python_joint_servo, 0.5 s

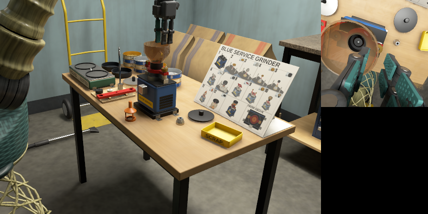R joints 153 11 20 98 -21 -62 32, 733 -145 335, -1 0 -100, -15 -99 0, 28. Torso joints 557. Base. Camera -153 -1059 611, 63 66 -41, 73 -68 2
arm.servo_j([2.677, 0.195, 0.345, 1.711, -0.360, -1.075, 0.560])
arm.gripper.move(0.028)
torso.move(0.557)
base.move(0.000, 0.000, 0.000)

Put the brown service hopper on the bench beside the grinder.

arm.servo_j([2.648, 0.188, 0.330, 1.741, -0.369, -1.012, 0.565])
